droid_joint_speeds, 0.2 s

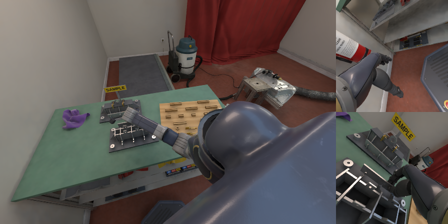R joints 25 33 -43 68 -8 -64 46, 620 -250 944, 5 -7 -100, 90 -42 8, 0, tips 16 41 124, 23 55 125, 8 53 125, -10 43 56, -22 42 51. L joints -26 -31 8 36 17 31 4, 92 271 616, 0 0 -100, -100 0 0, 96, tips 15 12 123, 21 -106 124, 4 -106 125, -13 -107 122, -28 -104 102. Torso joints 746. Base. Head -45 48. Camera 89 -56 1605, 47 -47 -74, -70 -71 0

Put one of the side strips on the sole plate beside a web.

[-0.02, -0.01, 0.00, -0.07, -0.03, 0.07, 0.04, 1.00, 0.000, 0.000, 0.000, 0.000, 0.000, 0.000, 0.000, 0.000, 0.000, 0.000, 0.000, 0.000, 0.000, 0.000, 0.000, 0.00, 0.00, 0.00, 0.00, 0.00, 0.00, 0.00, 0.00, 0.000, 0.000, 0.000, 0.000, 0.000, 0.000, 0.000, 0.000, 0.000, 0.000, 0.000, 0.000, 0.000, 0.000, 0.000, 0.000, 0.000, 0.000, 0.00, 0.00, 0.00]
